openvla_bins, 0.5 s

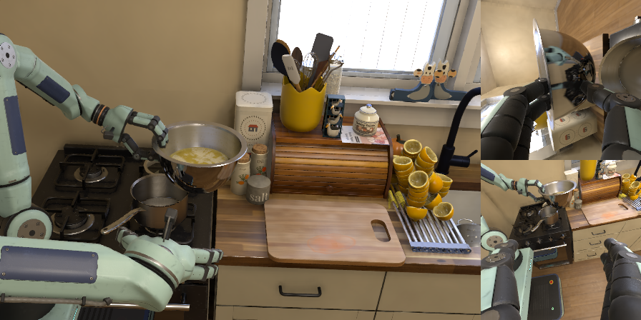R -134 166 1033, -2 3 100, 95 30 1, 152, tips 0 -92 177, 15 90 178, -15 90 178. L -225 -48 1593, 90 42 8, -40 76 51, 31, tips 0 48 177, 15 -5 170, -15 -5 169. Camera 1060, 6 -86 -51

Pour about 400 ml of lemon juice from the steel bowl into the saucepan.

128 128 128 128 128 128 255 128 128 128 128 128 128 128 128 128 40 118 129 129 122 130 26 128 128 128 128 128 128 128 128 128
